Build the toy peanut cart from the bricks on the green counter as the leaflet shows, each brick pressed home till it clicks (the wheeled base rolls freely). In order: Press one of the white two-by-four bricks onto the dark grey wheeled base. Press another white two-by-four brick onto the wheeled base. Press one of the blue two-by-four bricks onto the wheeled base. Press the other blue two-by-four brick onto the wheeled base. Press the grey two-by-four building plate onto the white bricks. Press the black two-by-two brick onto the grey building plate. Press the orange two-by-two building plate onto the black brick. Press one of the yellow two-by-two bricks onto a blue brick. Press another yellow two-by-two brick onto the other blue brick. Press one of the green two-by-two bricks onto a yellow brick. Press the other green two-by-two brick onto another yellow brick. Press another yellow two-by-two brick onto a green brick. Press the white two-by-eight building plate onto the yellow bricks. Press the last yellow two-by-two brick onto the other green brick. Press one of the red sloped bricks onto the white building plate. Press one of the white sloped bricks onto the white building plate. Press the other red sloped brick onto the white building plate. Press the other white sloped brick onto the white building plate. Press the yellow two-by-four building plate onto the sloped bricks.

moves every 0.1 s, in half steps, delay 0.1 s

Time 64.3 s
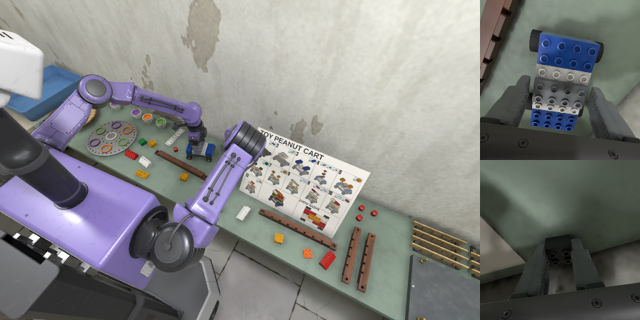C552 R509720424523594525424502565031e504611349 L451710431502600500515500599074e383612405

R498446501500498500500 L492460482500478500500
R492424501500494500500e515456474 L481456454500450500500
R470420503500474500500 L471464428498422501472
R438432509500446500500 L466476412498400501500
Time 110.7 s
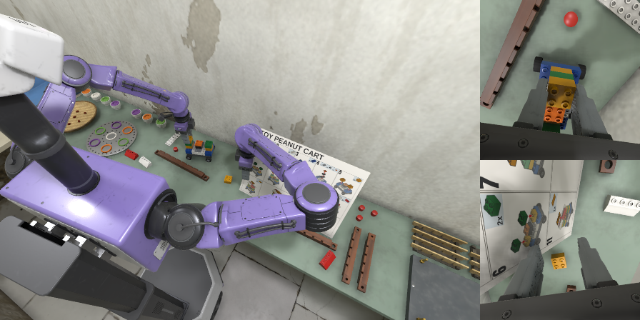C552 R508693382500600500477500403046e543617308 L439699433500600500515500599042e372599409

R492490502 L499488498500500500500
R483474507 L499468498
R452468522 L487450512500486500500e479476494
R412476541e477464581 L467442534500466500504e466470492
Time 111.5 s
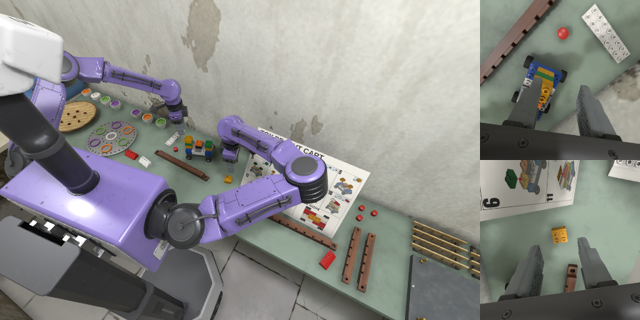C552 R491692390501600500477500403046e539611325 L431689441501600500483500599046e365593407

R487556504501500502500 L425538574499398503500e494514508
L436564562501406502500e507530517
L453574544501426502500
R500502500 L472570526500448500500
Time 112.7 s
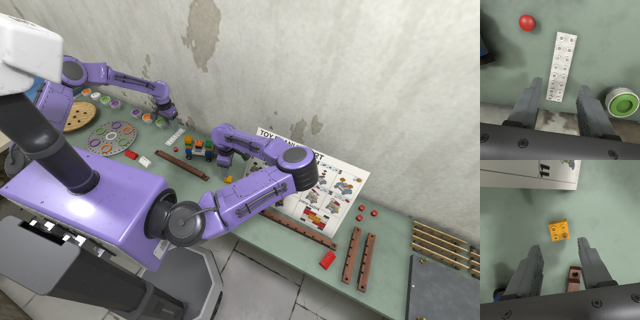C552 R487703392500600500477500403046e537615332 L414704459500600500413500550046e366599411

R503556501 L500556500
R501560502 L500560500
R500556500 L500558500
R499552498e496530514 L499554498
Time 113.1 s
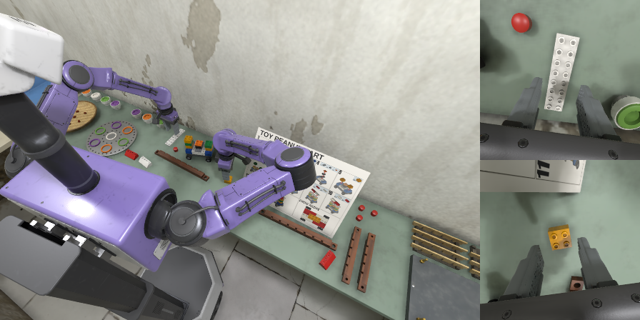C552 R487711392500600500478500402046e536618335 L414712459500600500413500550046e368605412

R499544498 L500544500
R500538500 L500538500
R500524500 L500524500
R500512500
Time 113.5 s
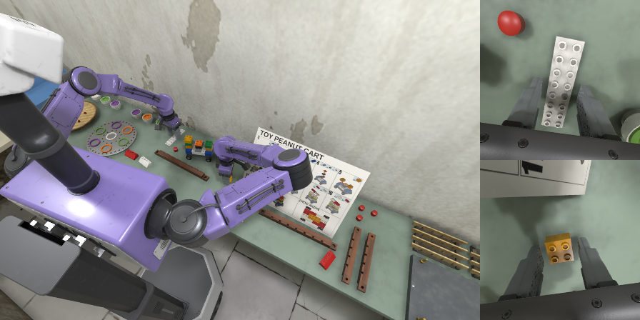C552 R487720392500600500478500402046e535623337 L414721459500600500414500550046e370610414

hold
hold
hold
R500500500500500500460 L500500500500500500460
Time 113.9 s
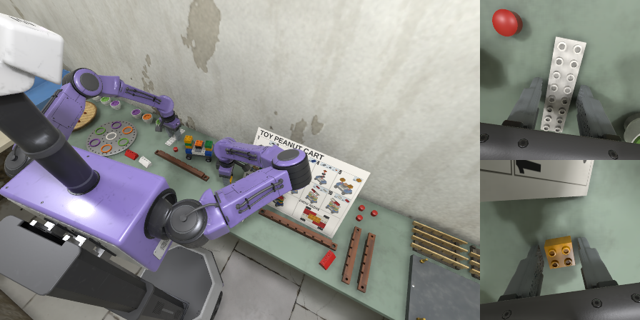C552 R487721392500600500478500402046e535623338 L414723459500600500414500550046e370611414

R500500500500500500460 L500500500500500500460
R500500500500500500468 L500500500500500500460
L500500500500500500490
R500496500 L500496500500500500490
R500482500 L500480500500500500490
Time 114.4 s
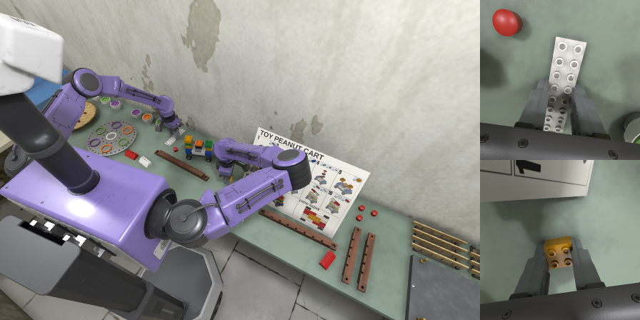C552 R487721392500600500478500402031e535623338 L414723459500600500414500550031e371611414

R500462500 L498458501500502500500
R498430501e507470481 L494430500500508500500e474454490
R494404506e504460480 L481412500500520500500e458444488
R479392528500498500500e490454501 L452418501500548500500e431450488
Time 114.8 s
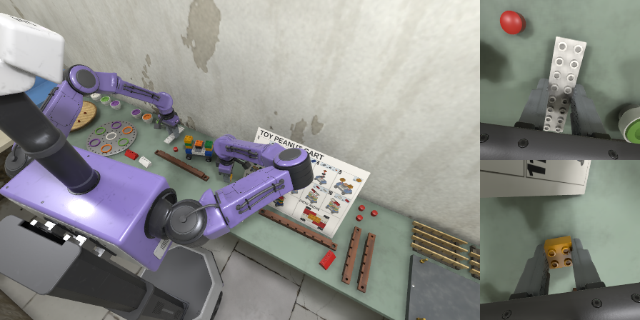C552 R487715392500600500478500402031e536620336 L413716459500600500414500552031e369607413

R463396556500496500500e470452533 L425436503500576500500e407466492
R443410585499494498500e449458564 L403458506500602500500e391486493
R431422606499494498500 L397470508500612500500e386498490
R421436615500492500500 L395478506498614501500e386510486
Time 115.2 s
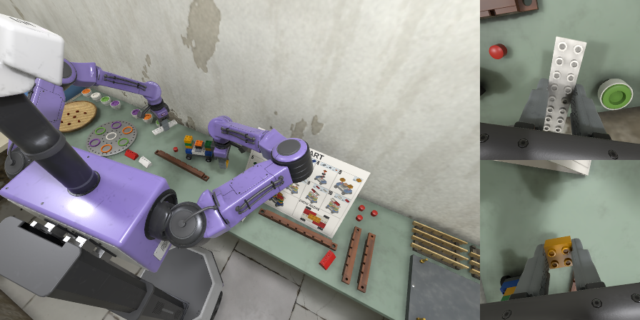C552 R482697400500600500480500402031e532612340 L402704459500600501442500581031e354600411

R420448618 L398480503501606502500e393516482
R426470610501494502500 L413484503501584502500
R436492596 L435488502501556502500
R458516566 L463492501500528500500
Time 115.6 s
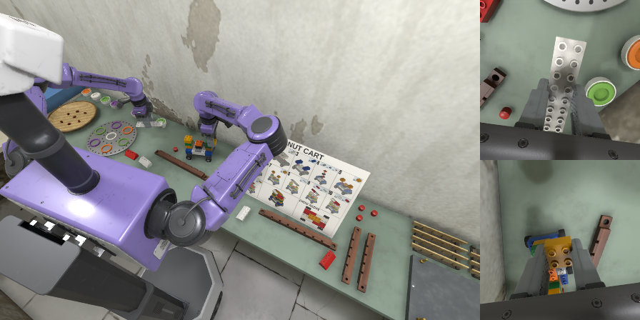C552 R468687421500600499484499401031e517610356 L384700460500600500502500600031e334602408

R479532534
R497530511
hold
hold
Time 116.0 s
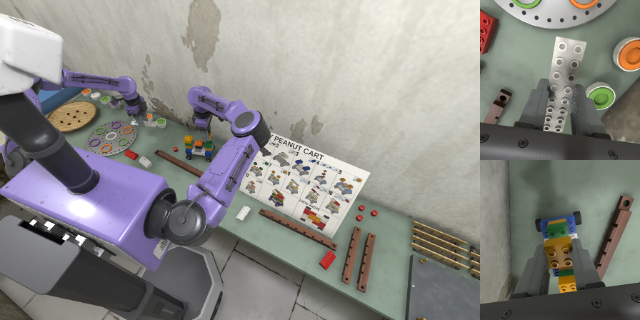C552 R463691429500600499485499401031e509613363 L379699461501600500515500599031e330602407

hold
hold
R500522500500498500500
R503542501
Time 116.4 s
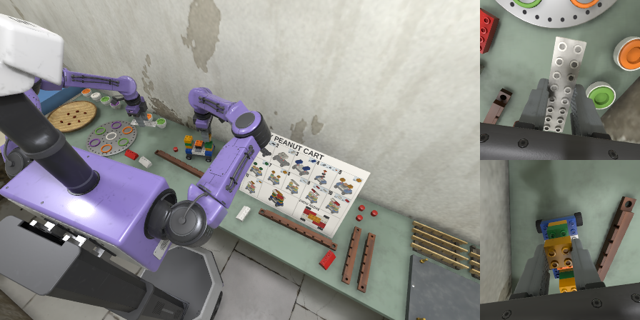C552 R463691429500600500485500401031e509613363 L380699461501600500515500599031e330602407

R502544499e500526506
R503528501e501520504
R500520500e501518504
R500522500e499512503
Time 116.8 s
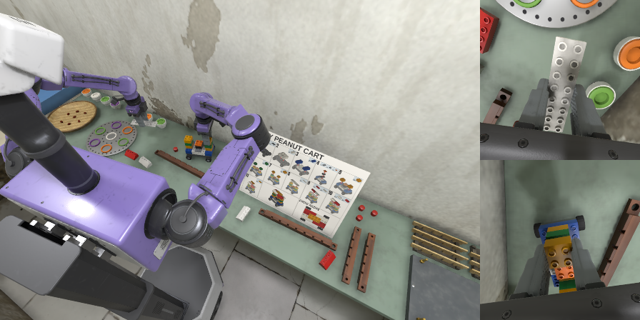C552 R463698429500600499485499401031e509617364 L380699461500600500515500599031e330602407

R502530499e497516505
R502532499
R502518499
R502506499
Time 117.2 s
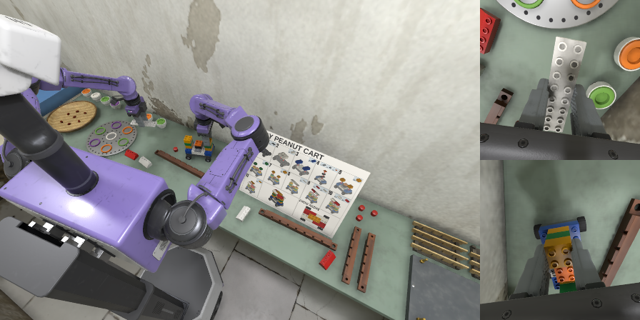C552 R463699429500600500485500401031e508618364 L379699460501600501515499599031e330602407

R502502499
hold
hold
hold
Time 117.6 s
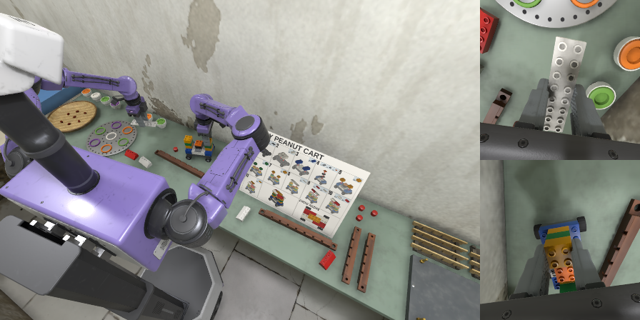C552 R463699429500600500485500401031e509618364 L380699461500600500515500599031e330602407

hold
hold
hold
hold
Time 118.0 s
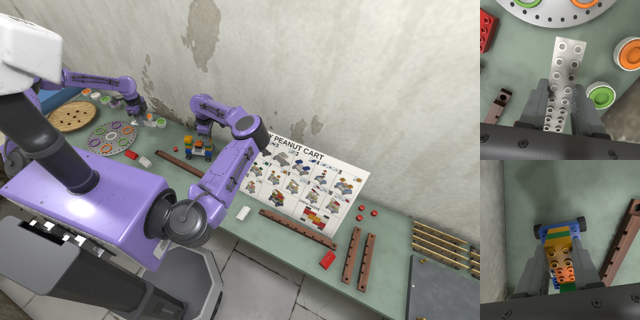C552 R463699429500600500485500401031e508618364 L380699461501600500515500599031e330602407

hold
R502502499500500500511
hold
hold
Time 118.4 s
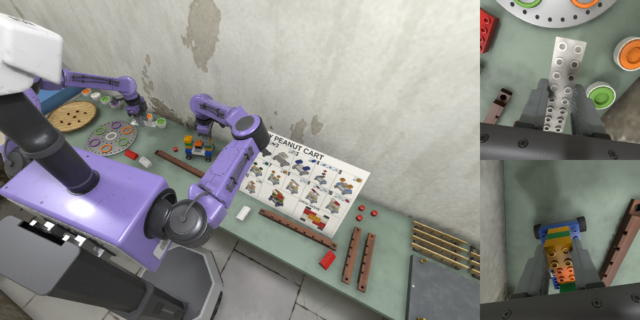C552 R463699429500600500485500401035e508618364 L380699461501600500515500599031e330602407

hold
R499496498 L502500499
R499482498 L513496496
R503464495500502500500 L532492490
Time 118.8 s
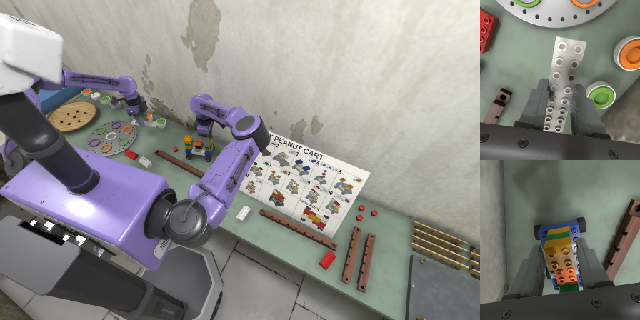C552 R463699429500600500485500401042e509618364 L380699461500600500515500599031e330602407

R519448475500510500500 L567486479
R542444447498518501500e552458454 L597478469
R567454414498528501500e579458426 L620472462e573480512
R585470391498536501481e592462406 L631470458e583482511
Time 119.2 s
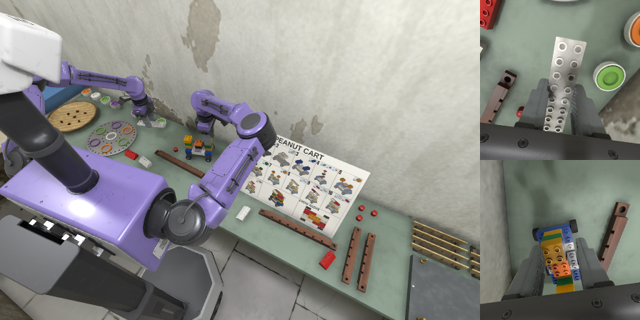C552 R467690424500600500479500402042e513612360 L392697457500600500515500599031e336599408

R591486378500544500500e593468391 L637470456e589484509
R593494376498550501500e588478380 L637470456500500500500e594486506
R590500375498554501500e581490371 L635470457
R593502376498558501500e570502364 L635472457
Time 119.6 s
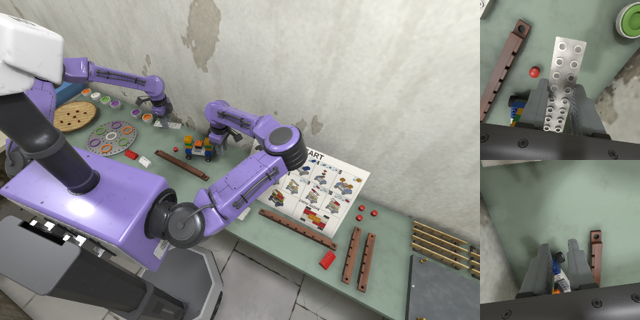C552 R483687403500600501453500412023e529606341 L416691449500600500515500599031e352596410

R593502376497560499500e561514357 L637476456
R593502378497562499500e554536346 L637482456
R592502380498564501500 L626498460
R593502382498566501500 L607512468
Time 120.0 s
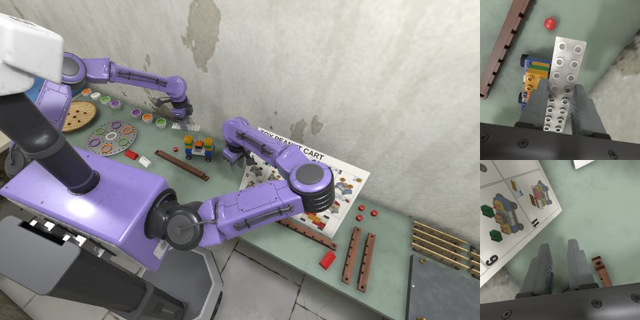C552 R500688381500600501425500434023e540608315 L440687441499600500514500599031e370596408

R596502385498568501500 L569528478
R597502389497568499500 L532534490
R599504395497566499500 L508526498
R603504396496566499500
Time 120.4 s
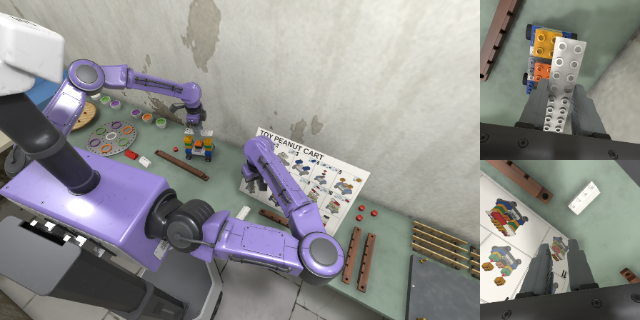C552 R517688361499600501405500470023e542629283 L452692437500600500515500599031e382600407

R610504398496566499500 L499504503
R616504396496568499500
R619504399497566497500
R621504400497564497500 L498500501
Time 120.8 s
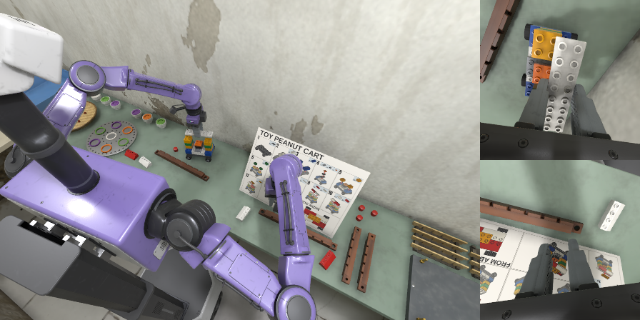C552 R535688343499600501400498510023e529651263 L452693437500600500514500599031e383601407

R622502402497560497500e455518458
R622504402497558499500e463516470
R624508402497554499500e473516481
R624514402497552499500e480518490
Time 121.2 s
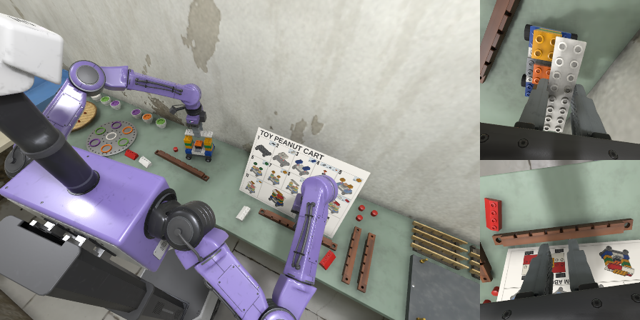C552 R556689326499600501411499545023e520656254 L452693437500600500514500599031e383601407

R617528406497546499500e487522500
R605542414497538499500e490528509
R575550438497528499500
R545548463499518498500
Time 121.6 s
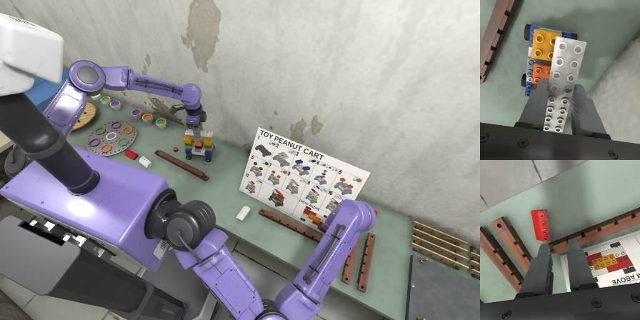C552 R576694310499600500425499567023e517659254 L452693437500600500515500599031e383601407

R519532486
R506516494499504498500
hold
hold
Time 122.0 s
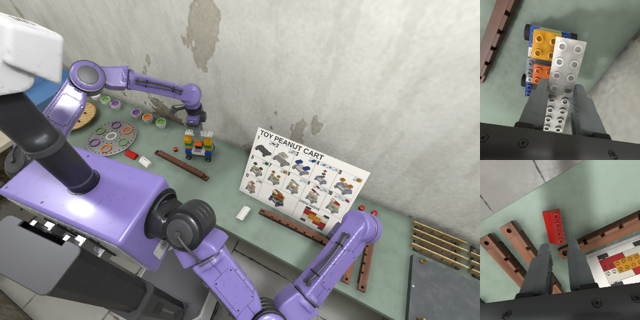C552 R580699307500600500429500571023e516663255 L452693437500600500515500599031e383601407

hold
L500500494
L498500488
L495502477
L495502470
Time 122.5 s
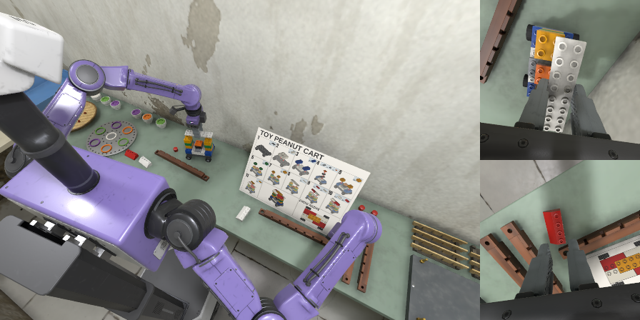C552 R580699307500600500430500571023e516663255 L452693436500600500515500599031e383601407

L495502470
L497502478
L498502488
L498504494
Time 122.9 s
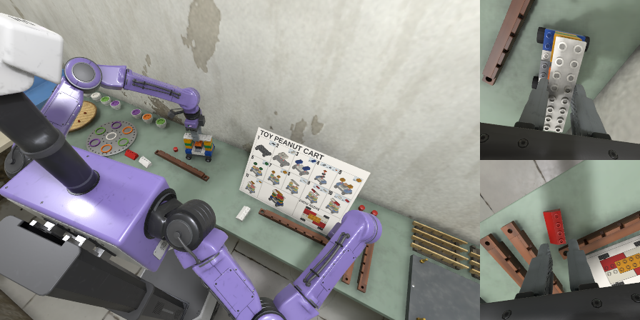C552 R580699307500600500430500571023e516663255 L451693432500600501515499599031e382598406

L497506499
R500504500 L498508501
R499528496 L500516500
R498556494500502500500 L500522500
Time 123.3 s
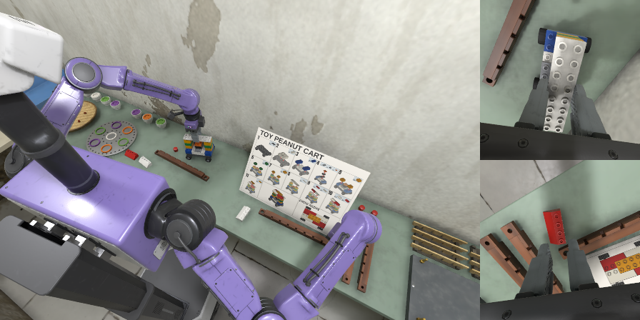C552 R580700307500600500430500571023e516663255 L451695431500600500515500599031e382598406

R499576496e483520499 L500530500
R500580500e487510494 L498534501
R501570502e495498491 L498520501
R501554502e496498493 L496506499498502501500
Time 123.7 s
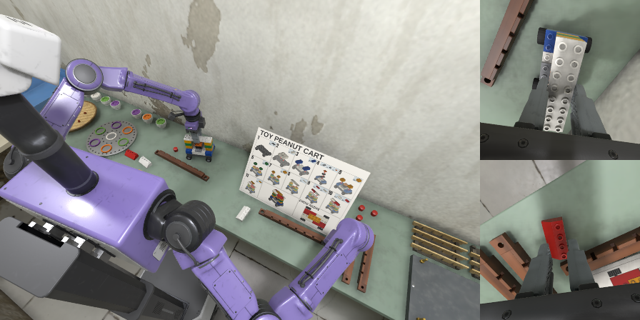C552 R579712306500600500430500572023e514666255 L451696431501600501514499599031e383599406

R501530504 L497502499
hold
hold
hold
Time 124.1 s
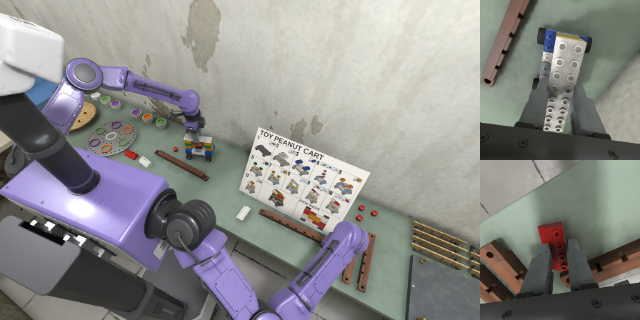C552 R580718306500600500430500572023e513666255 L451696431501600501515499599031e382599406

L498502501498500501500
hold
R500500500500500500477 L500502500498500501511
hold
